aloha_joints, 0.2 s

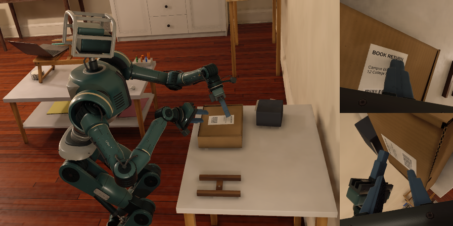R joints 50 50 -53 129 -141 51 146, 491 -77 115, 70 58 -42, -53 3 -85, 36. L joints 66 9 -47 77 -124 84 56, 598 -22 87, 34 -45 -82, 2 -87 49, 0. Torso joints 245. Base. Camera 625 -1663 1068, -15 85 -50, 99 10 -12
[1.153, 0.163, -0.818, 1.341, -2.160, 1.461, 0.973, 0.00, 0.877, 0.871, -0.925, 2.248, -2.454, 0.895, 2.555, 0.33, 0.245, 0.000, 0.000, 0.000]

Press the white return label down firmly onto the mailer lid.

[1.116, 0.192, -0.824, 1.433, -2.168, 1.476, 1.019, 0.00, 0.908, 1.053, -0.879, 2.293, -2.274, 0.815, 2.500, 0.41, 0.246, 0.000, 0.000, 0.000]
